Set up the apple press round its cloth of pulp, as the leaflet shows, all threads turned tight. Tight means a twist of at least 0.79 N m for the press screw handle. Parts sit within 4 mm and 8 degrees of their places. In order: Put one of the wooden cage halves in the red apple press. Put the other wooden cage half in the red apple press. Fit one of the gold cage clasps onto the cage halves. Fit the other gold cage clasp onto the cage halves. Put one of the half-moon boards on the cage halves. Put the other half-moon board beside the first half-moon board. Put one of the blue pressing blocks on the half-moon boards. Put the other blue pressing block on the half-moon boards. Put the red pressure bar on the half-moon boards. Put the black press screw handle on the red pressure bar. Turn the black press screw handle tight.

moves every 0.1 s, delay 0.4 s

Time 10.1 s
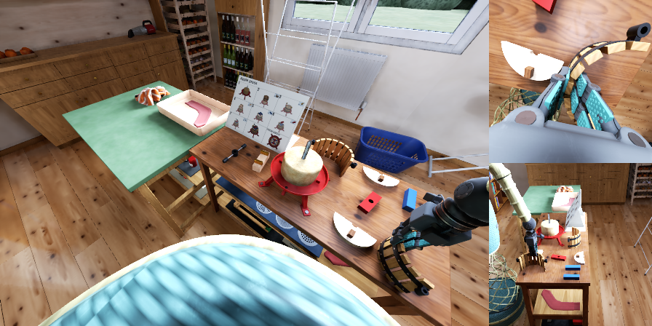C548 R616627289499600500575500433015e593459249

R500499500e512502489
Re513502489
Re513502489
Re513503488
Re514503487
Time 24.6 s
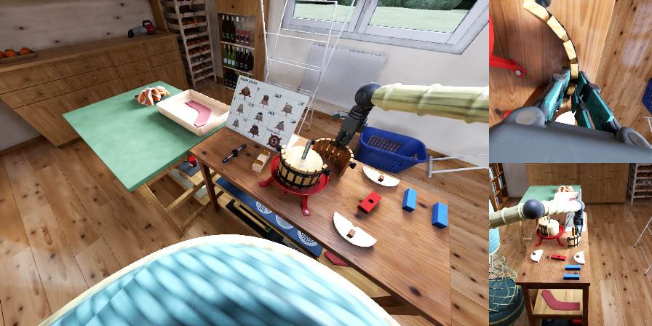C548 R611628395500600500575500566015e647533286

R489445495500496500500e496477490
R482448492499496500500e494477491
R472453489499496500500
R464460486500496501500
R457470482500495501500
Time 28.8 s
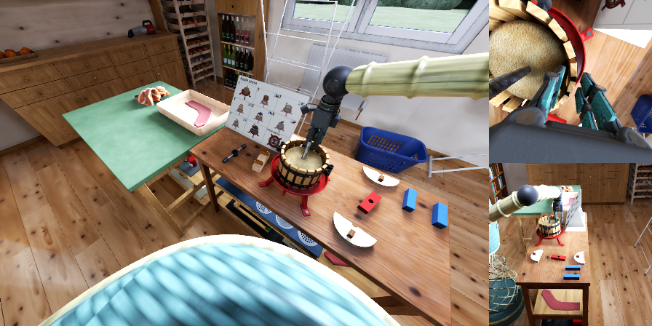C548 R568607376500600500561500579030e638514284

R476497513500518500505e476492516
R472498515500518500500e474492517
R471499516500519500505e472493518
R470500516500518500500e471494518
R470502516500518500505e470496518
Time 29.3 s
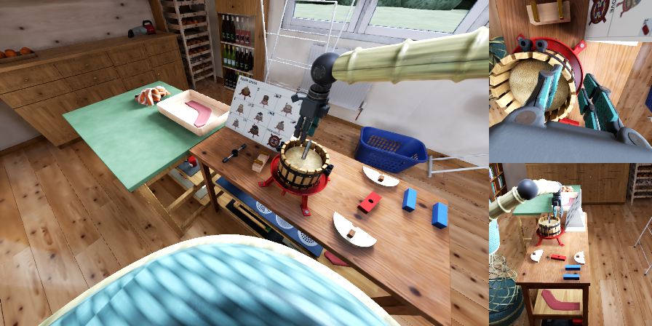C548 R559602381500600500576500565041e628510291

R471505516500518500500e471498517
R474508514500518500505e473499516
R477512512500519500500e476500515
R481516511501519500500e478502514
R484519509501518500500e480503512
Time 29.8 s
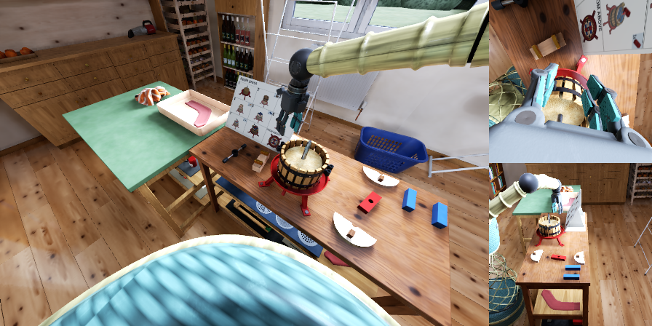C548 R542602390500600500595500532057e613506300

R486520507500518500500e482503511
R489522506500518500500e484504511
R491525505500518500500e485505510
R493529503500518500500e486506509
R495530502501518500500e488507509
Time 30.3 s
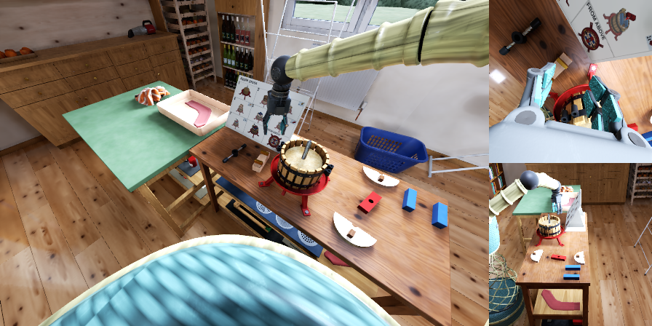C548 R530609396500600500600500498062e599507308

R497529501501516500500
R499524501500512500500
R500515500500507500500
R500506500500503500500
R500501499500501500500
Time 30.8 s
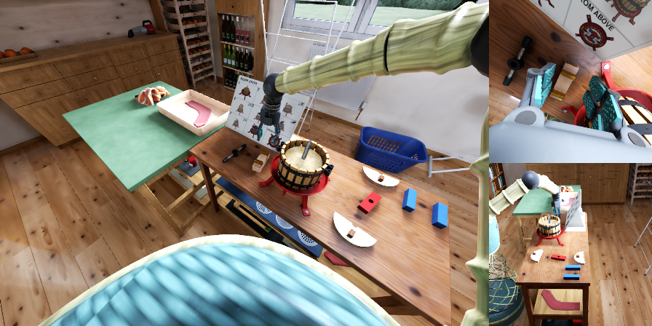C548 R526621398500600500594500467062e591510314

hold
R500500500
hold
hold
hold
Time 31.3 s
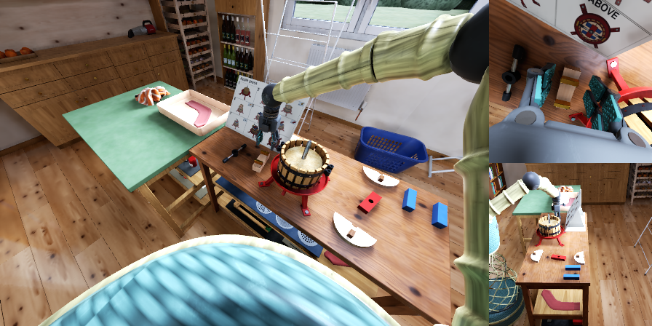C548 R526630399500600500588500453062e588512316

R501509500
R502519501
R502524501e501514507
R501522501
R501516500
R500509500
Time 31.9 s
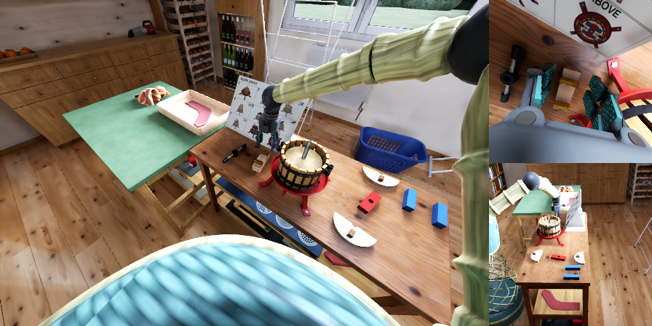C548 R526632399500600500588500453062e588513317

hold
hold
hold
R500500500500500500471
hold
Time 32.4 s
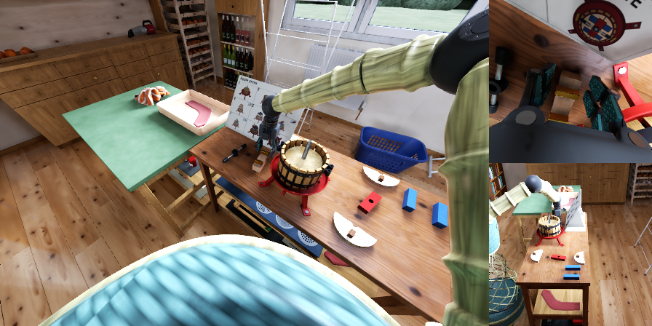C548 R527641399500600500588500453062e588518319

hold
hold
hold
hold
R499494499500500500490
R499485499
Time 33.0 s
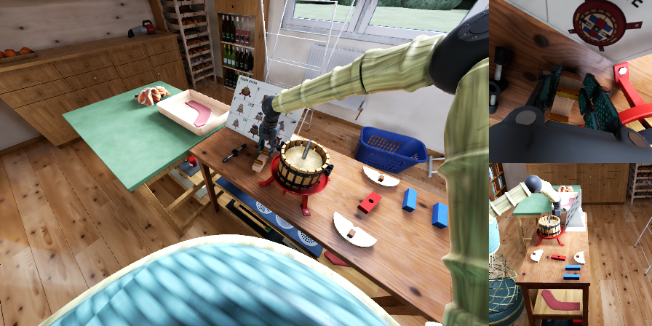C548 R527641399500600500588500453041e588518319

R500476500
R500469500500499500500e506487491
R501468499500495500500
R502471497500488500500
R502475495500484500500
R501477493500483500500
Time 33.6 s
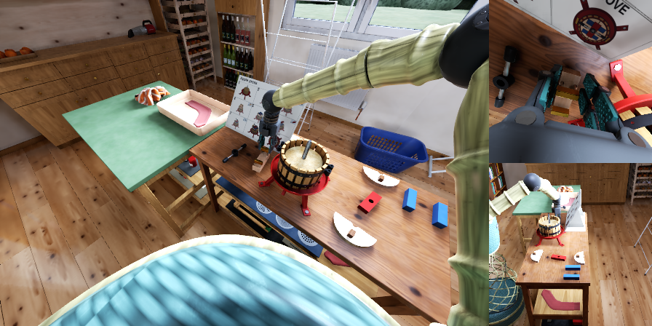C548 R526634399500600500588500453041e588515318

R502479492500483500500e515497492
R502482492500482500500
R503485492499482500500
R502486491499482500500
R502485490500482500500
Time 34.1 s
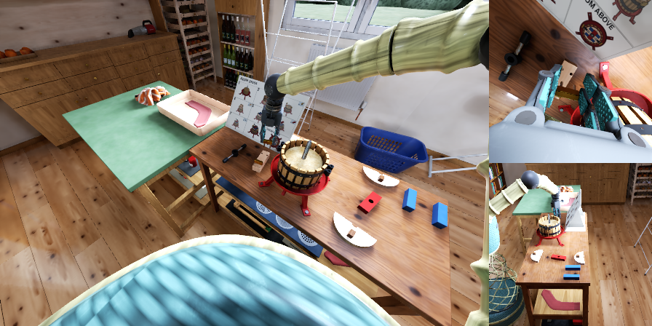C548 R527620396500600500597500476041e593509312

R503484490500482500500
R503484489500482500500e515499492
R503484489500482500500e516500491
R503484488500482500500e514499491
R503485488500483500500
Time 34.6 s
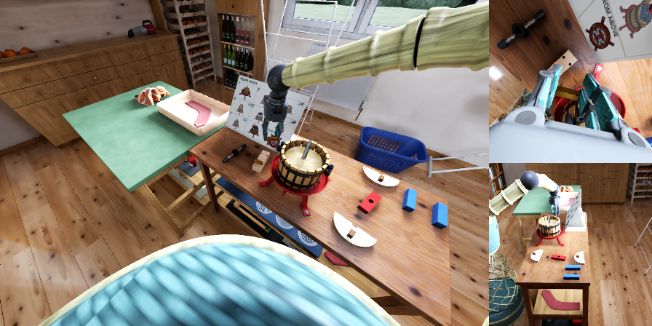C548 R529612392500600500600500509041e600507308

R503485489500483500500
R503487489499482500500
R503488490499482500500
R502489491500482500500e512503495
R502490491500483500500e512504495
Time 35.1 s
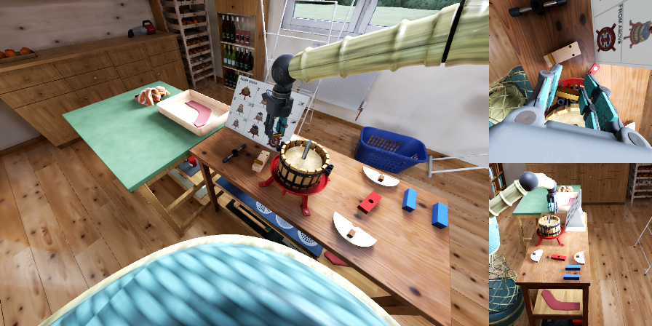C548 R530604386500600501591500541041e608506303

R502491492500484500500e510503495
R502492492500487500500
R502492491500490500500
R502494492500493500500
R501498496
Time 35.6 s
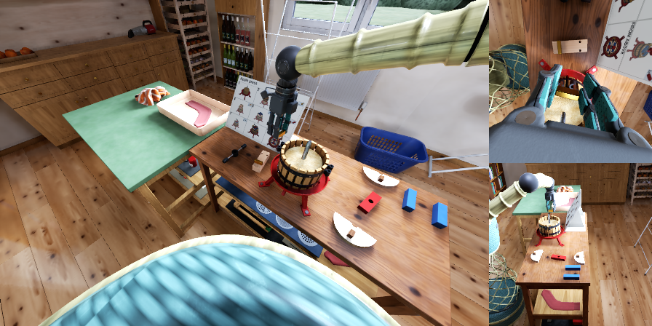C548 R532598381500600500573500569041e614506300

R500500499499499500500
hold
hold
hold
R500505501501498500500
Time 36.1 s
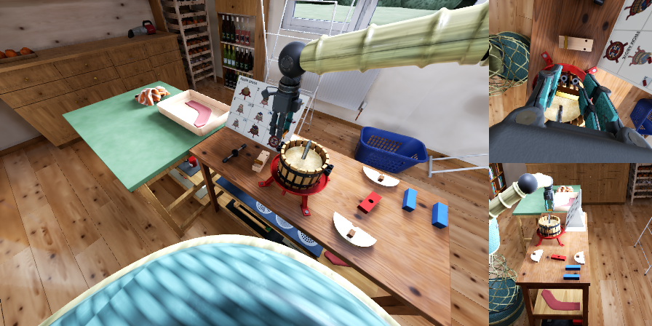C548 R533595377500600500562500578041e617506297

R500511501501497500500
R500513501
R500511500e501507504
R500511500
R500513500
R500515500
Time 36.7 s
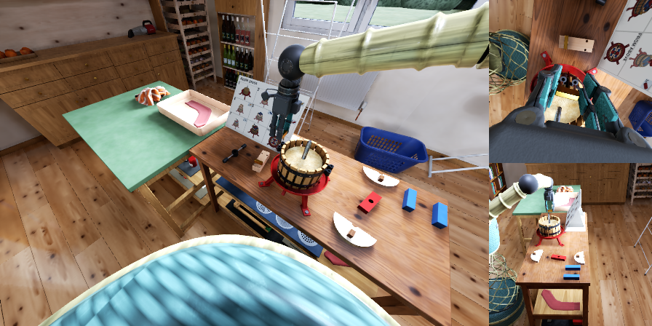C548 R533598377500600500560500580041e617507298

R499515500
R499510500
R500505500
hold
hold
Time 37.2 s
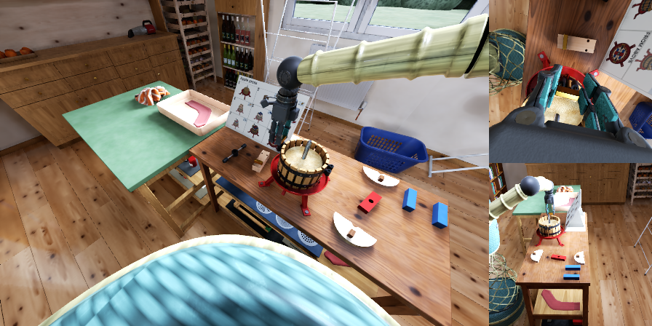C548 R533604378500600500560500580041e617510300

R500500500500500500515
hold
hold
hold
hold
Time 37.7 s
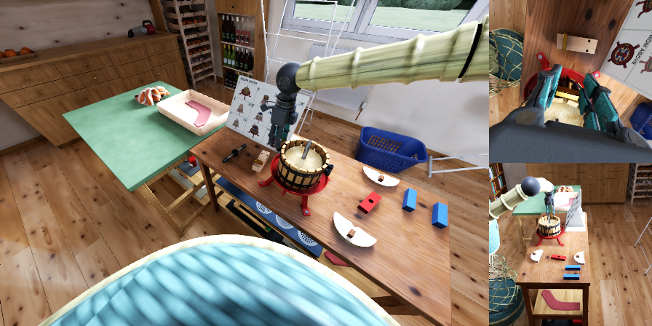C548 R533607378500600500560500580041e617511301

hold
R500491499e502499499
R499483500500501500500e501496497
R494480501500505500500
R488483501500510500500
R484489502499515500500
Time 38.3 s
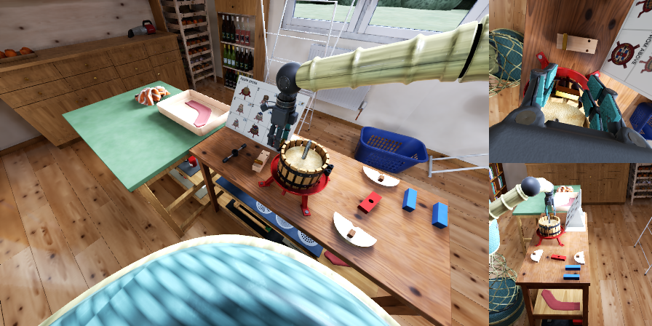C548 R533607378500600500560500580056e617511301

R484496502499517500503
R482499503500518500500e482492506
R479501503500518500503e480493507
R478504503500518500500e478494508
R478508503500518500500e478494508
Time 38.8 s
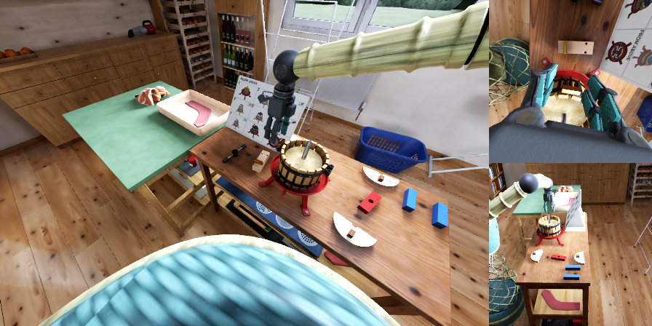C548 R529599378500600500570500571056e613506300

R482514502500518500500e480496508
R486518500500518500500e482498508
R490519499500518500500e486499506
R495516499500517500500
R497515498500517500500
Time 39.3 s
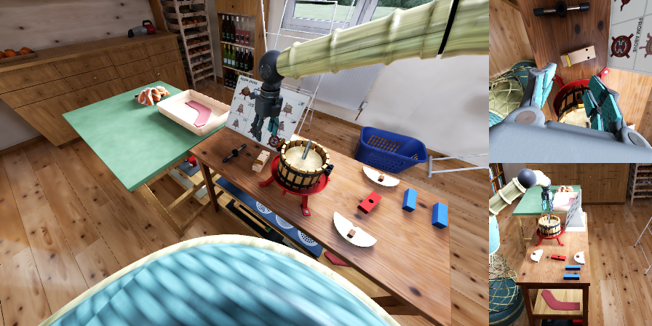C548 R518601380500600500590500544061e602502304

R498516499500518500500
R499517498500518500500e491499503
R500518498500518500500
R501519498500518500500
R501520498500518500500
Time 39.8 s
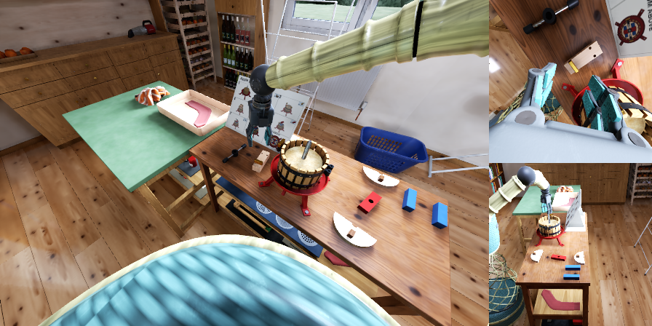C548 R514609379500600500599500515061e594501306

R501522497500518500500e491500504
R502522497500517500500e492501504
R503520498500515500500e491501504
R502516498500512500500e492501503
R501511498500508500500
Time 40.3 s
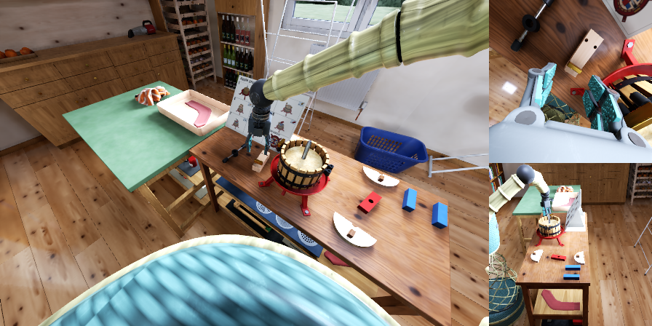C548 R514619379500600500598500481061e588500308

R501505499500504500500
hold
hold
hold
R500510499500501500500
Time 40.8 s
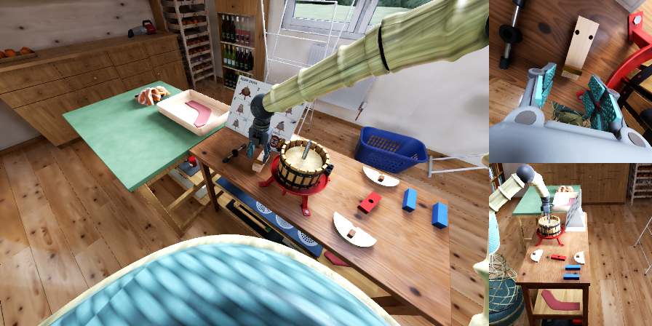C548 R515630377500600500589500454061e584501310

R499520498500502500500
R499525498e495511509
R499522500e497511509
R501516500e498508506
R500509500e498504503
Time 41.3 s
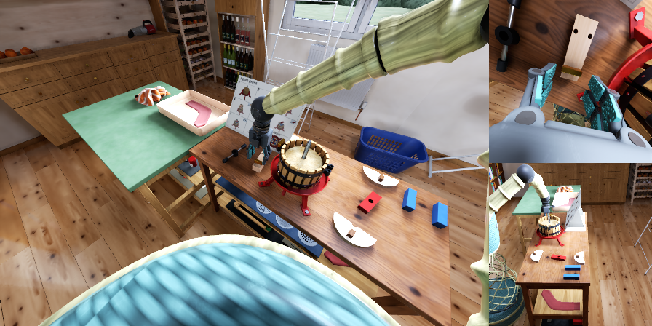C548 R515632377500600500588500452061e583501311

Re499501501
hold
hold
hold
R500500500500500500473
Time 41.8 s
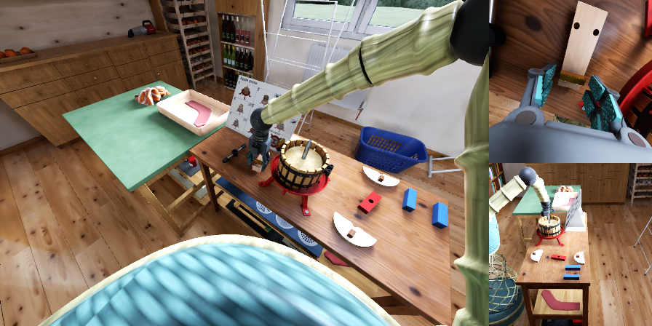C548 R515642377500600500587500451061e581506314

hold
hold
hold
hold
hold
R500494500
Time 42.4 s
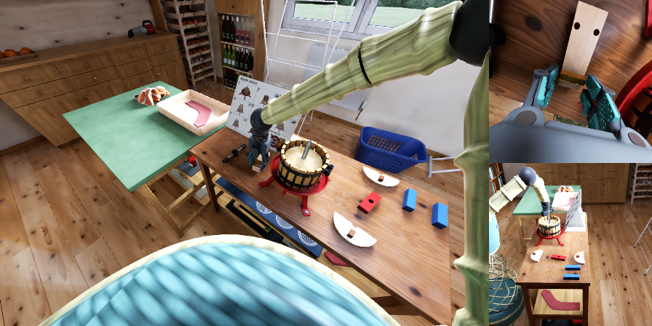C548 R515642377500600500587500452041e581506314

R500485500
R500472499500499500500e507487489
R500460499500497500500e510484485
R501451500500494500500e513482482
R500447500500489500500e516484482
R500445500500485500500e517485482
R501446499500484500500e517487482
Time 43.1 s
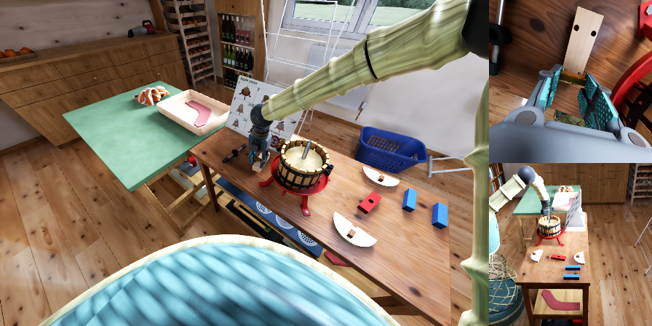C548 R515636376500600500588500452041e582503312

R505447497500484500500e518488481
R510448495500483500500e522489480
R518452490500482500500e527491478
R525459486500481500500e531494475
R532466482499481500500e536497473
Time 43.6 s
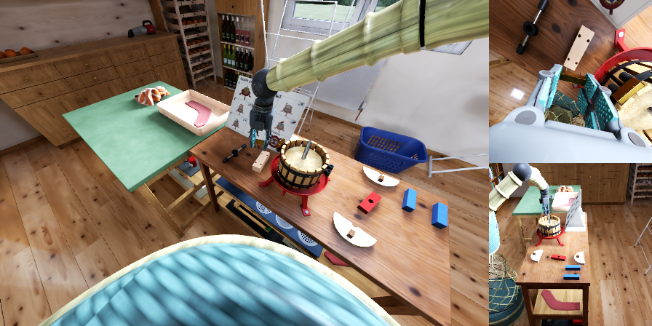C548 R515608376500600500596500471041e591494302

R538474478499482500500e540499471
R544482476500483500500e543502468
R546488473500483499500e544506467
R547491473500484499500e543508466
R548493473499484500500e542509464
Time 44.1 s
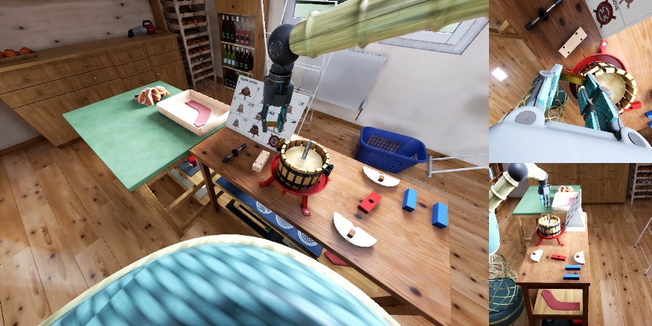C548 R526584370500600500600500505041e606489289

R548496473499484500500e541512463
R548498473499484499500e539515463
R545503474500483499500e537518466
R540510477500482499500e534520470
R534520480499482499500e529523477
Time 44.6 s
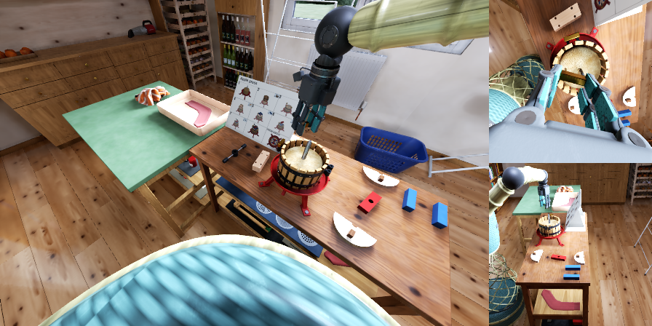C548 R550577357500600501593500536041e630492271

R528532484499481500500
R520537489500483500500
R511535494500487500500
R504525498500492499500e508513504
R500513500500496499500
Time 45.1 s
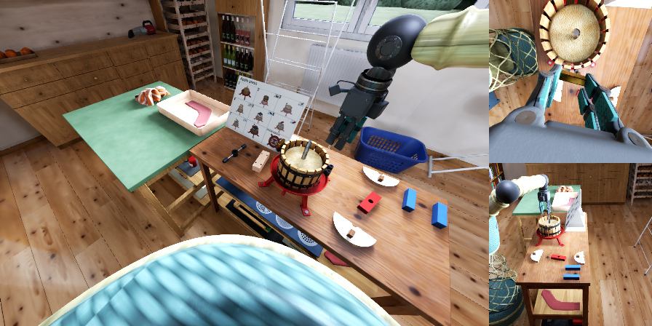C548 R573580344500600500577500564041e649502254

R499504500
hold
hold
hold
R499505500
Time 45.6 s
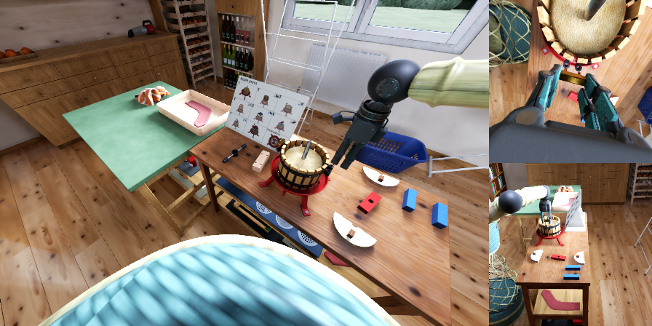C548 R579596341500600500562500578041e656511253

R499511500500499500500
R499512501
R499510501
R499511500
R499513499
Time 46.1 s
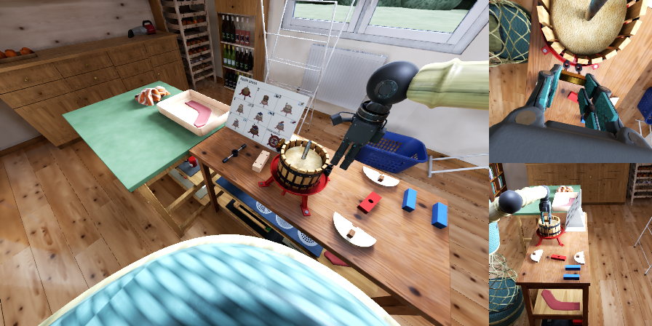C548 R579596341500600500562500578041e656512253

R500514500e503509504
R500514500
R500510500
R499505500
R499501500
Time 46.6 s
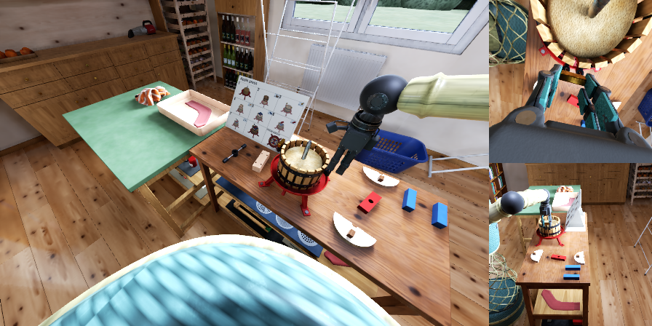C548 R578603341500600500561500579041e656513255

hold
hold
R500500500500500500515
hold
hold
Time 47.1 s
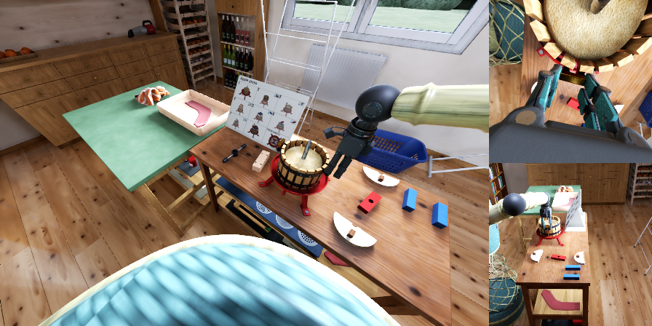C548 R578608341500600500561500579041e657516257

hold
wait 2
R499490500
R500481498500499500500
R503480489500496500500
R507486480500492500497
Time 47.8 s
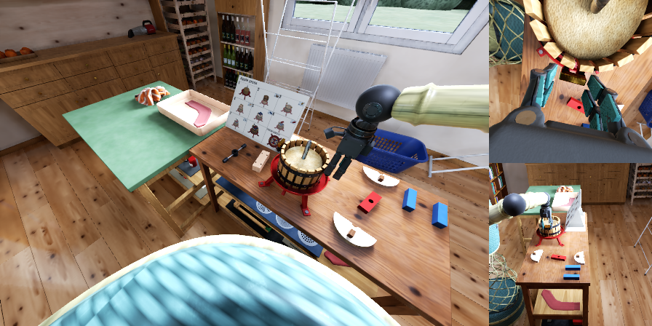C548 R578608341500600500561500579057e657516257

R508492478500486500497e513507477
R507498479500483500500e514511480
R507501479500481500500e513511480
R508501476499481500500e513511478
R509502472499481500500
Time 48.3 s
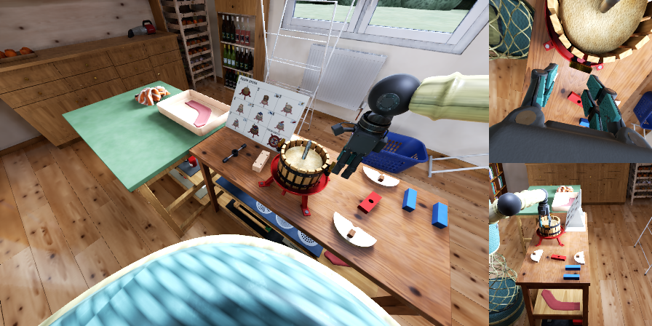C548 R580600337500600500556500583055e658513250

R510503471500482500496
R510505470500482500500
R510507471500481500500
R509511473499481500500
R508514476499482500497e511519478
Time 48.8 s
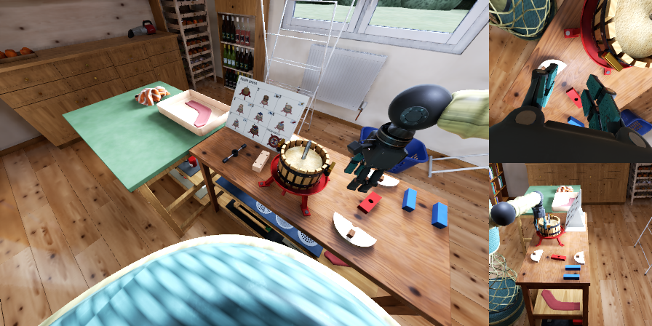C548 R584601324500600500525500597054e665520238

R507517480500482499500e510520482
R506519482500481499500e509519485
R505521486500481500500
R504522489500482500500
R503523491500482500500
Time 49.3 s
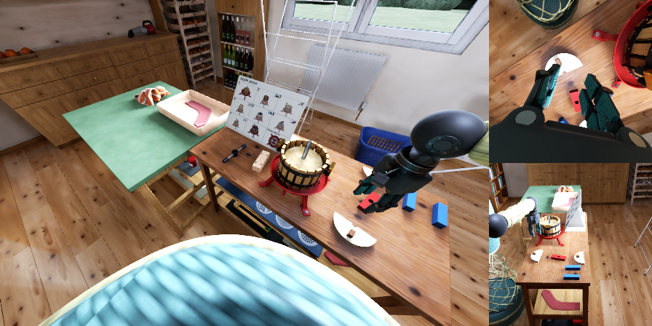C548 R590606308500600500487500599047e672528223

R502525492500481500500
R501528495500481500500
R501529497500482500500e504516504
R500528498500484499500e504515506
R500524499500487499500
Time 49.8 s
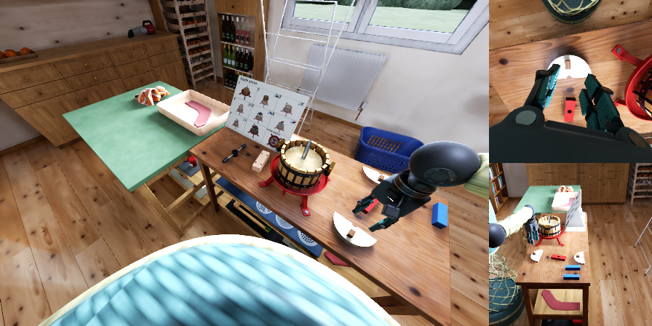C548 R593618301500600500454499589047e676537218

R500515500500492500500
R500506500500496500500
hold
hold
hold
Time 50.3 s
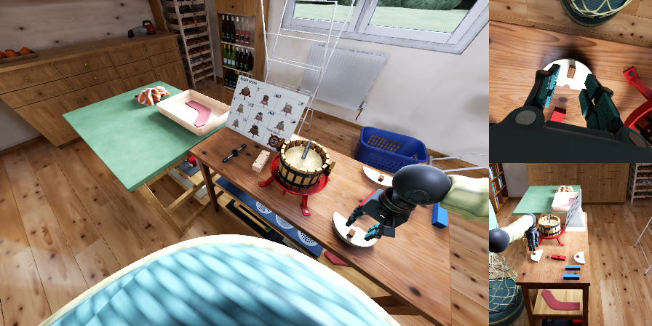C548 R593632300500600500430500571047e677544220

R498509499500499500500
R498519498
R498524498500499500500
R499523499e502512506
R499516500e502511505
R500509500
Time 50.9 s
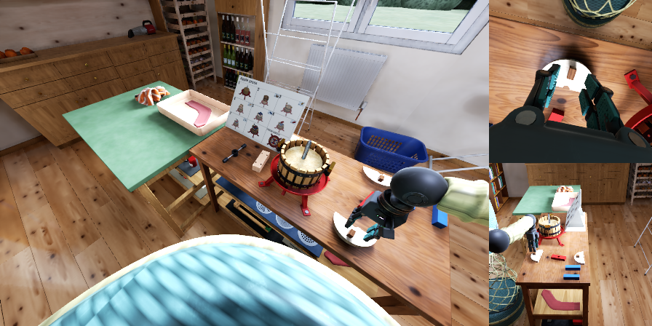C548 R593633300500600500428500570047e678545221

hold
R499501500
hold
hold
R500499500500500500462
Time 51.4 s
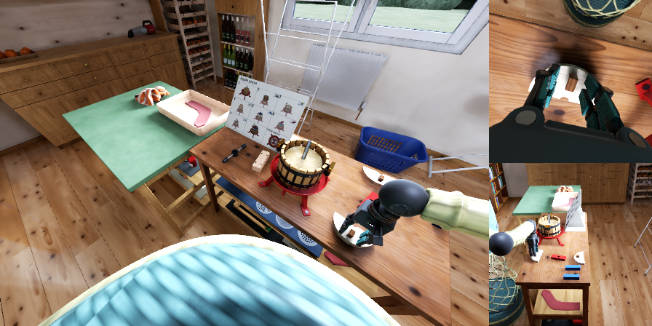C548 R593644299500600500427500569047e678550224

hold
hold
hold
hold
hold
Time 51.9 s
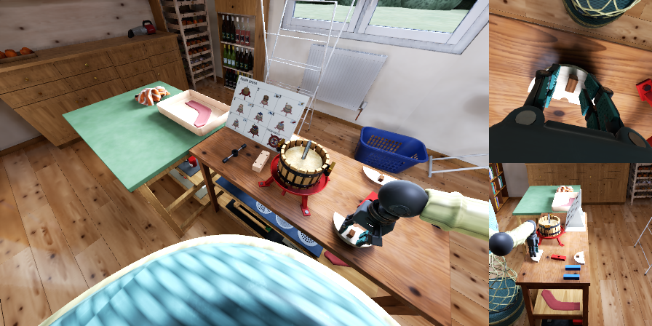C548 R593645299500600500427500569047e678550224

R499498500500500500492
R499490500500501500500
R499478500500503500500
R500462500500507500500
R500450500500511500500e496480485
R499445501500512500500e496480485
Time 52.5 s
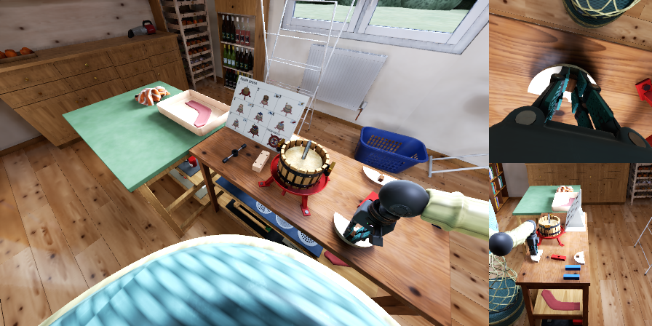C548 R593644299500600500427500569016e678550223

R498445502499512500500e495478489
R496446505499512500500e493475496
R493447509499513500500e491473503
R489449515500514500500e489470510
R486452520500514500500e487469517
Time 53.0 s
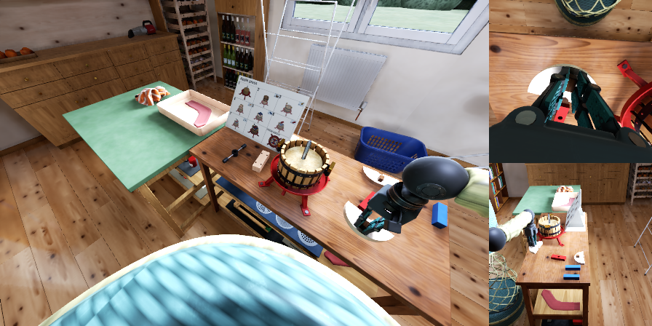C548 R593624299500600501438499579016e677542217

R483455525500513500500e484467524
R480459529500513500500e482467529
R477464533500513500500e479468534
R475468536500512500500e478470536
R474471537500512500500e476472537
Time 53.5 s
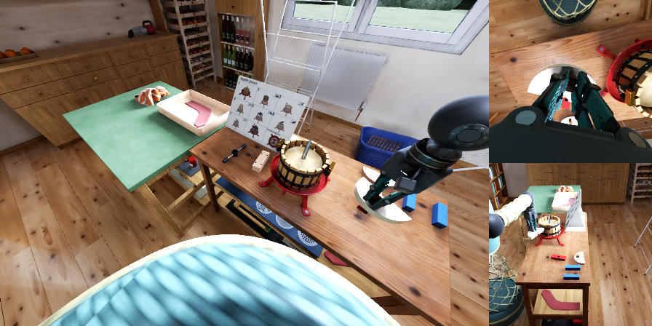C548 R587594307500600500461500592016e672527219

R474472538500512500500
R474472538501512500500
R473472538501512500500
R473472538501512501500e471479533
R474473538500511500500e472482532
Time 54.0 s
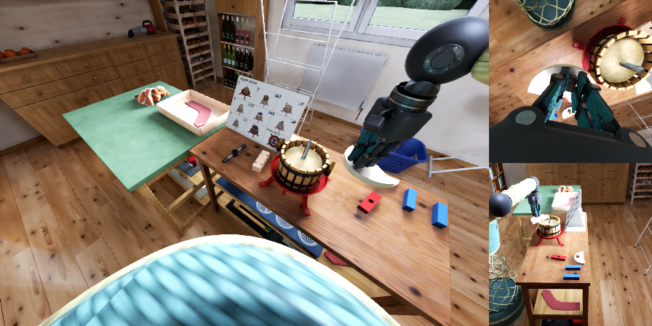C548 R576577323500600500482500598016e660510238

R474473538500512500500e469482531
R473475538501513500500e467482530
R472483539501515500500e466485530
R474495538500516500500e466488530
R478513532500518500500e472494528
